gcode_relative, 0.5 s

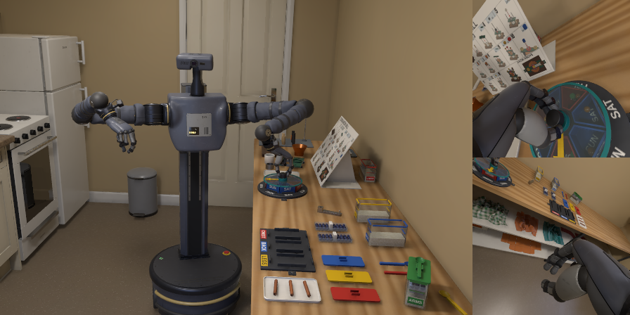R 479 -341 234, 2 6 -100, 62 78 6, 15, tips 15 32 124, 23 62 126, 7 62 125, -10 40 66, -22 39 59. L 425 349 79, 0 0 -100, 15 -99 0, 24, tips 16 -26 124, 24 -65 126, 6 -66 125, -10 -43 56, -22 -42 51. Base. Camera 2262 -282 744, -93 21 -29, 21 98 3

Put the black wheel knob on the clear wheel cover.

T1 G91 G1 X0.0 Y0.0 Z0.0 A0.0 B0.0 C0.0 S15.5
T2 G91 G1 X-0.4 Y0.6 Z-0.1 A-0.1 B0.0 C-44.5 S9.1
